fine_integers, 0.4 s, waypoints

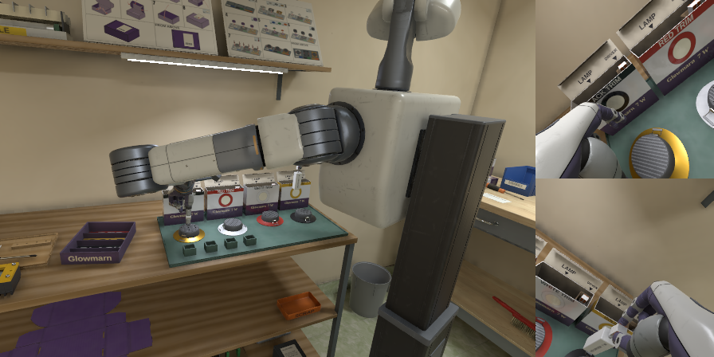R 515 -236 247, 13 -5 -99, 94 -31 14, 1, tips 15 35 124, 16 57 125, 6 45 63, -10 42 56, -22 42 51. L 616 211 88, 1 0 -100, -95 30 -1, 96, tips 15 9 124, 24 -103 125, 6 -103 125, -10 -40 66, -21 -39 59. Camera -304 657 564, 71 -63 -31, -65 -76 7
51473,-23598,24680,24430,17738,1207,88,1494,3532,12416,1593,5703,12524,633,4538,6302,-1046,4211,5608,-2185,4174,5103,61614,21129,8754,-18534,25330,-122,9600,1475,910,12383,2387,-10275,12532,606,-10253,12529,-962,-3987,6596,-2144,-3941,5926

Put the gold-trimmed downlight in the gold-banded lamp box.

56152,-35365,26677,24420,17684,1222,0,1597,4922,11924,1812,4346,12025,628,4546,6304,-1051,4202,5583,-2138,4174,5086,61593,21164,8803,-18520,25332,-121,9600,1475,900,12386,2461,-10232,12542,610,-10234,12531,-966,-3987,6600,-2089,-3948,5883
